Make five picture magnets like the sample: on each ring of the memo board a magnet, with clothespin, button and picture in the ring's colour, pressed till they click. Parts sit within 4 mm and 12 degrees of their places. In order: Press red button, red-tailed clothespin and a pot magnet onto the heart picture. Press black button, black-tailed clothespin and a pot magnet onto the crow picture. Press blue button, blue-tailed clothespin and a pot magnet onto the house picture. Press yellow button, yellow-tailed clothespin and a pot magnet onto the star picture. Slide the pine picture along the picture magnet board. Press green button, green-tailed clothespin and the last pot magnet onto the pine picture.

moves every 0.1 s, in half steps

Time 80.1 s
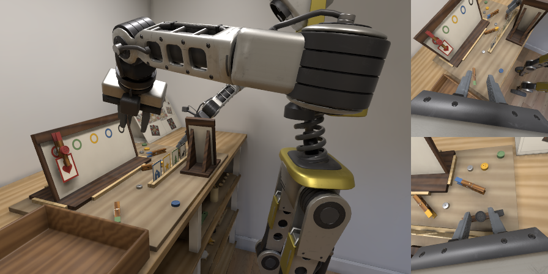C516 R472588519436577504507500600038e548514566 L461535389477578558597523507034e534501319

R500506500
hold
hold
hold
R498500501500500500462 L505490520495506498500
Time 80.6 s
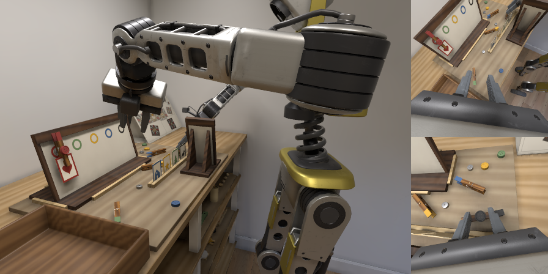C516 R472589519436577505507500600038e548514566 L461535389477578558597523507034e534501319

R498498501 L509482543489510493500
R500484500 L511486573487512494500
R500472500503498501500 L513496591489510493500
R497472499510492509500 L516504600492508494500
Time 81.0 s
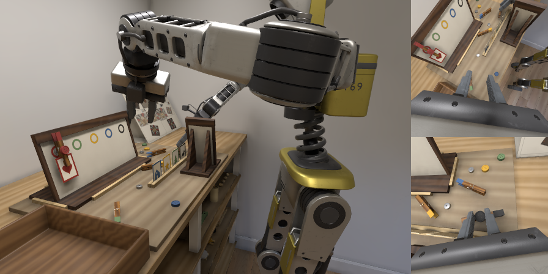C516 R472586519436577505506499600024e549513567 L463532403485584553598519497034e523499325

R496480499519486519500 L516506600492508496500e437492550
R492482496530478525500 L514508601492508496500e437486556
R491480493539472531500 L514508601494506496500
R490476489540470535500 L514508601494506496500
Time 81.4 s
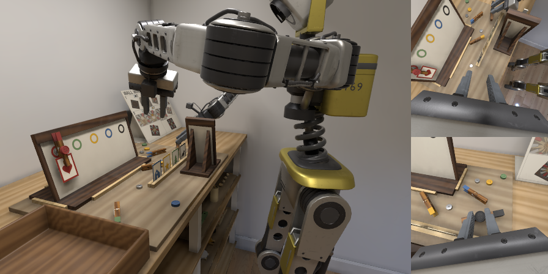C516 R470581518423563509493478597024e550515567 L466534425491587549598516491034e509497338

R492474488540470535500 L514510601494506496500
R495470485542470534500 L514510601494506496500
R497468480544470533500 L514512601494506496500e454488586
R502468476544470533500e497506497 L516512600497506497500
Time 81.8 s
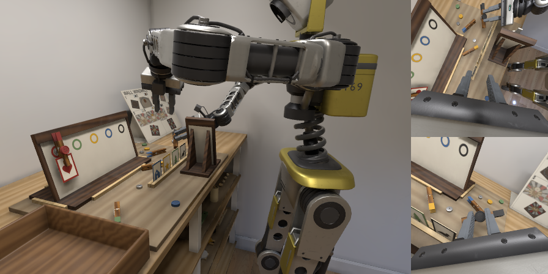C516 R469575515408539505482446582024e550517566 L470536447496589545598511486034e497496356

R507466472544470533500 L516512600497508497500
R510464469545470533500 L514514599494508496500
R517466469547470530500 L514516599494506496500
R520468465547470530500 L516516600494506496500
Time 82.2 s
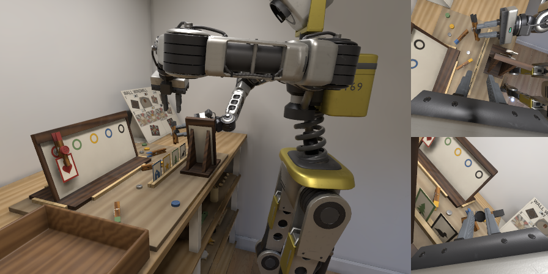C516 R471568508402516493483418554024e551518566 L473539469501591541598508480034e491496377

R527474463549468530500 L516516600494508496500
R537486459550468527500 L516520598494510496500e504502613
R543498459550468523500 L516522594494510494500e513504610
R535504468543472519500 L514526576494510494500e519506595
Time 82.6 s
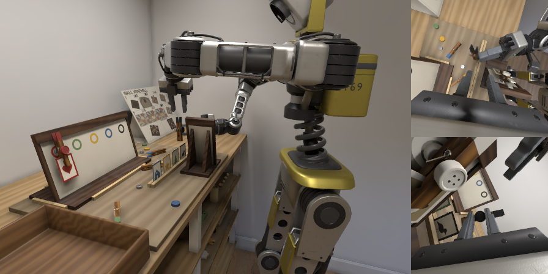C516 R479564500404503473492402517024e553518567 L477544490508593536596502473034e492497401

R522508479534478513500 L513532555494510494500e520512580
R511508490520488508500 L508540533494506496500
L507542521
L505538513
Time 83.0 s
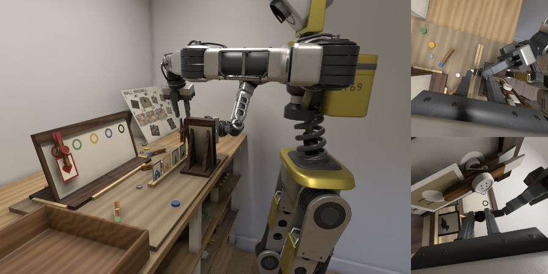C516 R482566497407502464498400500024e554517567 L479552499513594531595497468034e496501414

L503526509
L501514504
hold
hold
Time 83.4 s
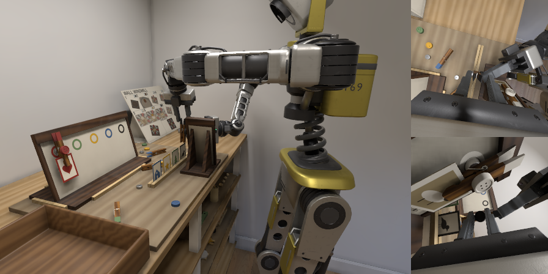C516 R482566497407502464498400500024e554517567 L480556500513594532595498469034e496503415

L500500500
L500500500500500500475
hold
hold
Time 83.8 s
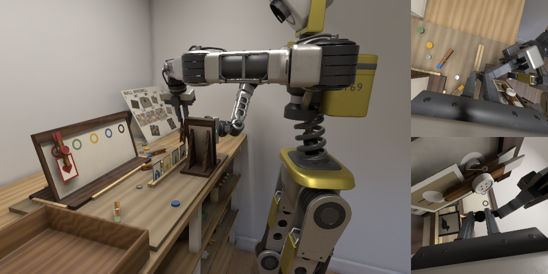C516 R482566497407502464498400500024e554517567 L480556500513594532595498469012e496503415

L500500500500500500497
hold
hold
L500502500
R503504497 L504506499499502498500
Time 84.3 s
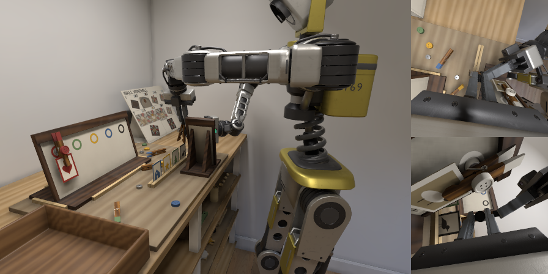C516 R482566497407502464497400501024e554517567 L480556500513594532595498468010e496503415

R505510496500500500500 L506512498
R503514497 L504516499
R501516497 L502518499
R499522498 L500524500
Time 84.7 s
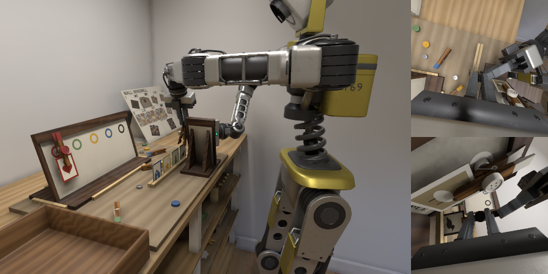C516 R483569497407503464497400501024e553519567 L480559500513594531595497468010e496504415

R500526500 L498528501
R498526501e484512491 L499528503
R498522501e484510491 L499524503
R499514498 L498516501
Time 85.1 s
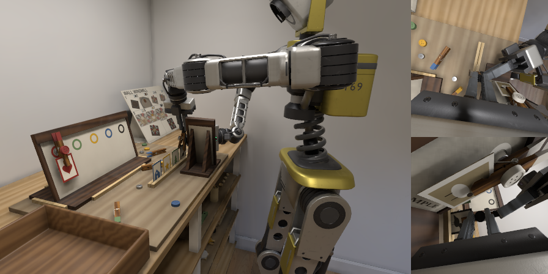C516 R482574497407503464497400501024e550522565 L480564500513594531595497468010e497507415

R500508500 L500510500
hold
R500500500
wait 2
L500502500500500500524
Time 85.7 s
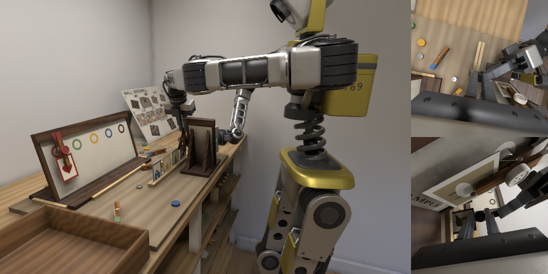C516 R482575497407503464497400501024e550522564 L480565500513594531595497468010e497508415

hold
hold
hold
R500496500 L499486498
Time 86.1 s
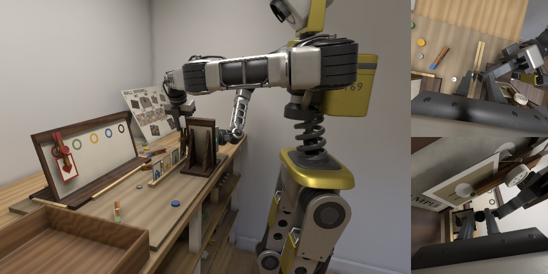C516 R482575497407502464497400501024e549522564 L480565500513594531595497468034e497508415

R500490500 L497466492
R498476501 L493440487
R498464501 L492418484
R489456504499500496500 L493416479502498499500e488454472
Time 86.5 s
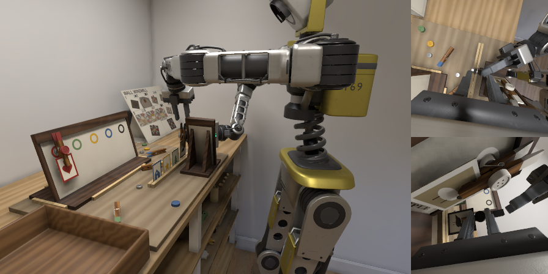C516 R482571497407503464497400501024e551520566 L479554498513594531595497468034e495502413

R473458507496500489500 L490432472503494503500e487458462
R449460505494498483500 L488448453506492506500e482470436
R428458500491496480500 L485458429509490507500e480478407
R414456492490498478500 L481468409508490506500
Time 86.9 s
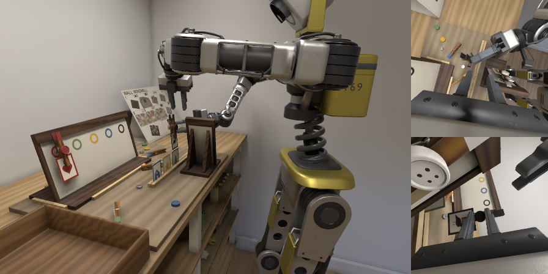C516 R469560498408513462484402506024e553513568 L476540485507593537597503474034e492495398

R409458483490500478500e459478491 L482476402508490506500
R407466476493500481500e438480480 L484482400506492506500
R406478469495502487500e424486470 L485486397506494504500
R407494465499504492500 L486490399505494502500
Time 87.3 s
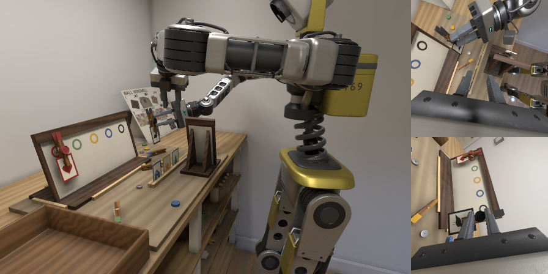C516 R449554492410522462472405511024e541509564 L472536463500591542598509480034e492494374

R406512463501504497500 L486492399505494502500
R415522471503502501500 L486492399506494504500
R430526482504500505500 L486494399506494504500
R455520493504500505500 L486496399505492502500e545506412
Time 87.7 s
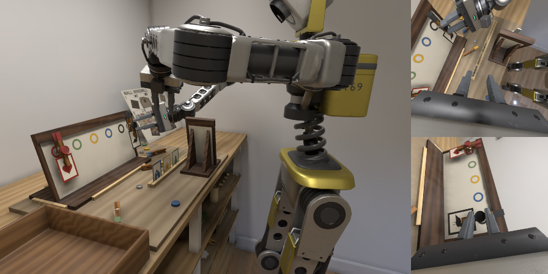C516 R432558486410522463473404509024e526512555 L469535441495589546598513486034e499497353

L486496399505492502500
R499504503 L485496397506494504500
L487498396506494504500
L486496399506494504500
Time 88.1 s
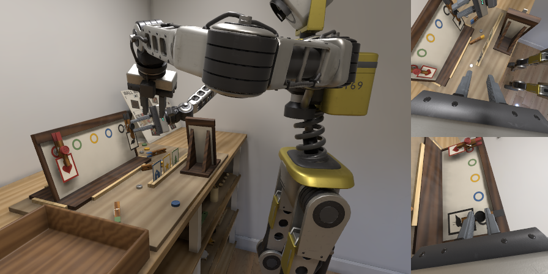C516 R431559487409522463474404509024e525513553 L466534421491586550598516491034e511499335

R500500500 L486500399506492504500
L486500399506492506500
L485500397508490506500
L485502410510490505500
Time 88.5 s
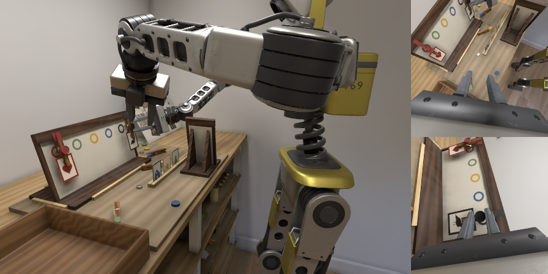C516 R431559486410522463474404509024e525513553 L462534397483582554598520500034e525501324

L487504433511488507500
L492506458509490507500
L496504482
hold
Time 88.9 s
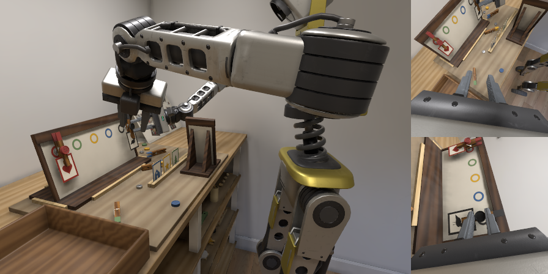C516 R431559487409522463474404509024e525513553 L461535389477578558597524506034e534501319

hold
hold
hold
R494502502500500500509
R489502504499500498500
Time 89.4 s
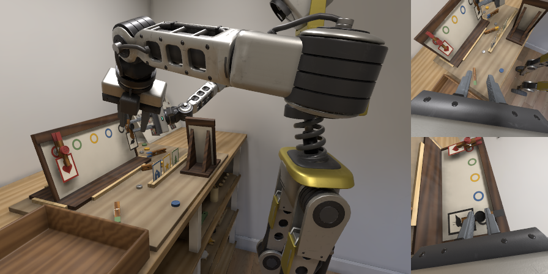C516 R430559487410522463473404509024e524513553 L461535389477579557597524506034e533502319

R487504505
R485502505498498501509
R485504505498498501509
R487504507500500500509
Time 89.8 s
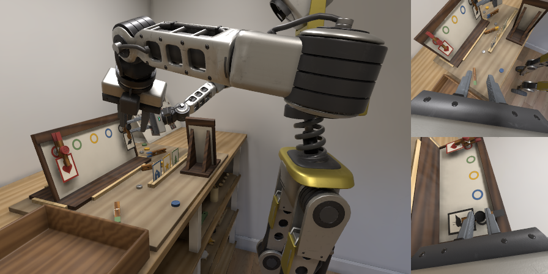C516 R427560488410522462473404509025e524514552 L461535389477579557597524506034e533502319

R492502503
R494500502500500500509
R496500501500500500509
hold
hold
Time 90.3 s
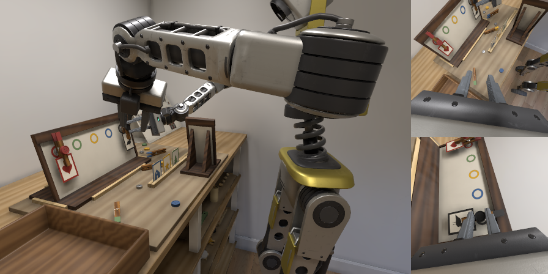C516 R426560488410522462473404509025e524515552 L461535389477579557597524506034e533502319

hold
R502498499
R503498497
hold
hold
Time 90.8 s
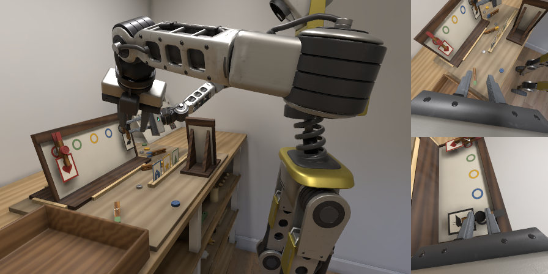C516 R426560488410522463473404509025e523514552 L460535389477579557597524506034e533502319

R504498499500498500510 L505496502496488489500
R506498500500498500509 L509502507488478477500e479486507
R520496510 L521530522481470471500
R532494518497502499500 L530564538479464469500
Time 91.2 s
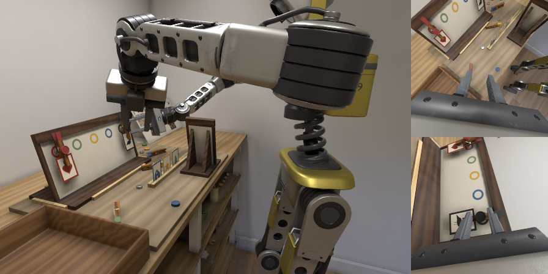C516 R429560488410522462472404509034e525514553 L463537391481586548598511518034e529500321

R530490519489512493500 L537584544479464471500
R520492514476522487500 L539590544483468476500
R515490514465532478500 L536592542484470480500
R517490517457538473500 L534594543483470483500
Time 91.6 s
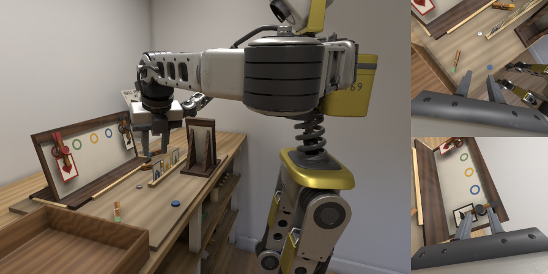C516 R434557492407525472467410529034e528512556 L471556401488594531591498541034e521503326

R519488519455542474500 L534594543481470483500e453524540
R519486519453542474500 L533594539481470483500e451526547
R521486518452542472500 L532594535479466484500
R521486518454542472500 L531592534478462485500
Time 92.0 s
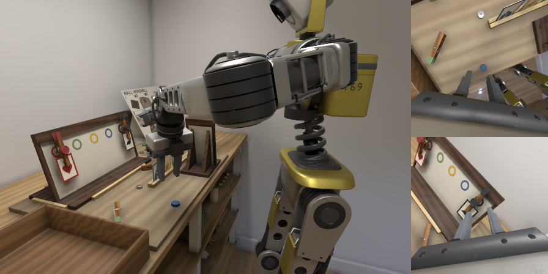C516 R438554496408537490466435568034e529510557 L478577410495599515579495562034e511510337

R523486517454542472500 L523574524478464486500
R523488517452542472500 L514554510480470490500
R524488515452542472500 L505528502488482496500
R524488513454542472500
